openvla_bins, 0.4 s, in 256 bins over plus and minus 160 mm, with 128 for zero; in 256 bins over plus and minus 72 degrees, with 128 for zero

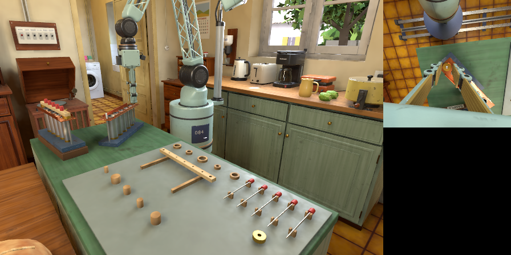R -313 -159 1207, 0 94 34, 45 31 -84, 36. Base. Camera 426, 0 -94 -34

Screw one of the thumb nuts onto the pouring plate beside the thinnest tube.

128 128 128 128 128 128 35 128 128 128
